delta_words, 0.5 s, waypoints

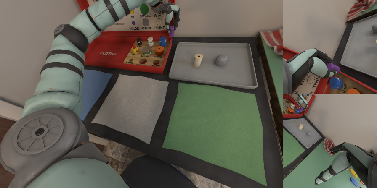R 354 112 51, 0 100 0, 34 0 94, 81, tips 13 -10 103, 18 89 104, 3 90 105. L 81 274 502, 0 100 1, -76 1 -65, 15, tips 13 -26 104, 18 -53 105, 3 -53 105. Base. Head 38 42. Camera 384, -17 83 54, 98 20 0

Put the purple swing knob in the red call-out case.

R right 0 L left 191 down 4 near 48 tipaway 0 close 15t501485495i499509497m500505498 E501499
